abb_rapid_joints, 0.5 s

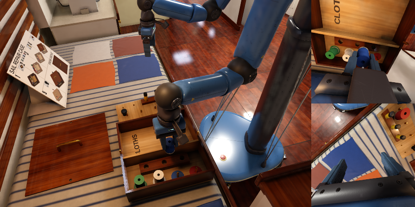R joints -26 26 86 0 -112 26, 532 3 937, 0 0 -100, 0 100 0, 94. L joints 46 7 101 0 -107 -111, 353 500 866, 0 0 -100, -91 -43 0, 33. Torso joints 721. Base. Camera 271 922 1484, 19 -69 -70, -98 -21 -7
T_ROB_R: MoveAbsJ [-25.9,26.2,85.7,0.0,-111.9,25.9], vmax, fine, tool0;
T_ROB_R: g_MoveTo 94.0;
T_ROB_L: MoveAbsJ [46.2,6.8,100.7,0.2,-107.4,-111.0], vmax, fine, tool0;
T_ROB_L: g_MoveTo 33.2;
Set_torso [720.9];
Set_base [0.0,0.0,0.0];

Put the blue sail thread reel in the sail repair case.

T_ROB_L: MoveAbsJ [54.8,8.5,91.6,-0.1,-99.9,-119.6], vmax, fine, tool0;
T_ROB_L: g_MoveTo 29.4;
Set_base [0.1,0.0,0.0];
